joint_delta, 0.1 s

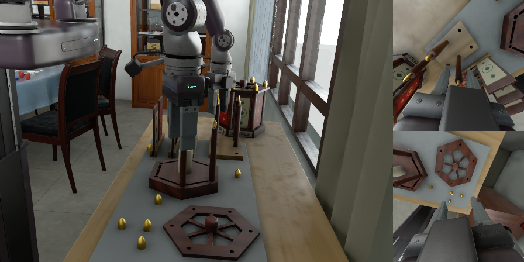R joints 14 41 13 106 0 19 -40, 432 -281 234, 1 0 -100, 44 -90 0, 58. L joints 5 52 30 72 0 27 -55, 500 229 153, 0 0 -100, -76 -65 0, 40. Torso joints 952. Base. Camera 497 -927 471, -5 94 -32, 100 7 4

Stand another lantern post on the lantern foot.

L500504502498500493500500 B500500500
